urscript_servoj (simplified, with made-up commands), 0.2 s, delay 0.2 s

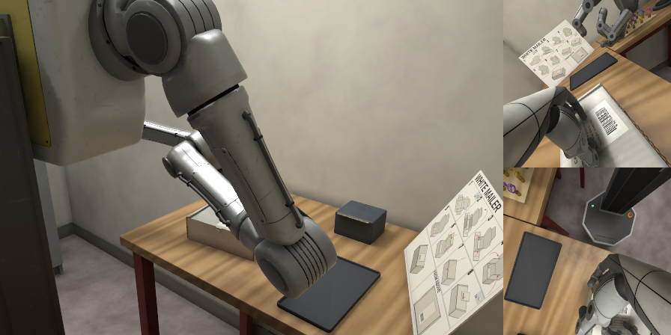R joints 10 29 -62 133 1 -111 -88, 406 -180 168, 77 -36 -53, -48 22 -85, 24, tips 15 23 122, 17 78 124, 7 47 80, -11 43 71. L joints 46 26 -74 92 65 -45 -23, 529 -50 75, 0 -1 -100, 0 100 -1, 21, tips 15 -24 122, 17 -76 123, 7 -47 80, -11 -44 71. Torso joints 916. Base. Camera -362 -635 618, 80 49 -34, 52 -85 1
right: servoj([0.1710, 0.5127, -1.0844, 2.3221, 0.0111, -1.9378, -1.5354])
right: rq_move(196)
right: set_thumb([0.015, 0.023, 0.122])
right: set_index([0.017, 0.078, 0.124])
right: set_middle([0.007, 0.047, 0.080])
right: set_ring([-0.011, 0.043, 0.071])
left: servoj([0.8016, 0.4548, -1.2876, 1.6012, 1.1338, -0.7819, -0.4000])
left: rq_move(203)
left: set_thumb([0.015, -0.024, 0.122])
left: set_index([0.017, -0.076, 0.123])
left: set_middle([0.007, -0.047, 0.080])
left: set_ring([-0.011, -0.044, 0.071])
set_torso([0.916])
set_base([0.000, 0.000, 0.0000])

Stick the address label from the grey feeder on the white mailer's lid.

right: servoj([0.1703, 0.5125, -1.0860, 2.3247, 0.0086, -1.9400, -1.5348])
right: rq_move(197)
right: set_thumb([0.016, 0.022, 0.122])
left: servoj([0.7656, 0.4904, -1.2907, 1.7280, 1.0333, -0.8151, -0.2932])
left: rq_move(204)
left: set_thumb([0.015, -0.025, 0.122])
set_base([0.000, 0.000, -0.0001])
